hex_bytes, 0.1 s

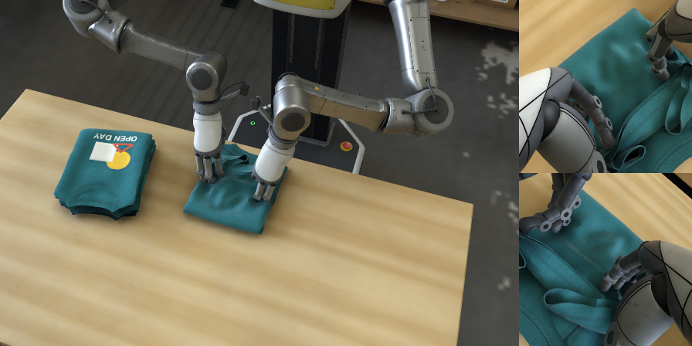R -99 1074 843, 11 98 17, -14 19 -97, 84, tips 10 -5 134, 25 87 136, 7 105 135, -11 107 131. L 18 1059 794, 6 89 44, 43 -42 80, 60, tips 10 4 133, 21 -39 116, 6 -105 135, -11 -108 131. Base. Camera 1908, 0 80 60, 100 0 0

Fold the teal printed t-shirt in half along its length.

8007FF80D7CA7ED8002BB80080080080080080080080080080080080080080080080080080067A800800800800800800800800800800800800800800800
